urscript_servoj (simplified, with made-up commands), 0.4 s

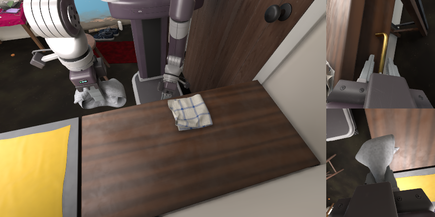R joints 13 40 6 86 0 48 -103, 515 -292 268, -1 0 -100, 100 0 -1, 21. L joints -32 66 31 84 0 -52 -69, 489 -83 43, 66 -42 -62, -68 1 -73, 32. Torso joints 675. Base. Camera 828 -184 643, -49 15 -86, 26 97 2
right: servoj([0.2240, 0.7050, 0.0980, 1.4997, 0.0030, 0.8434, -1.7965])
right: rq_move(199)
left: servoj([-0.5651, 1.1487, 0.5411, 1.4600, -0.0024, -0.9127, -1.2034])
left: rq_move(168)
set_torso([0.675])
set_base([0.000, 0.000, 0.0000])

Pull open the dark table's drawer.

right: rq_move(209)
left: servoj([-0.5655, 1.1499, 0.5424, 1.4598, -0.0004, -0.9173, -1.2059])
left: rq_move(211)
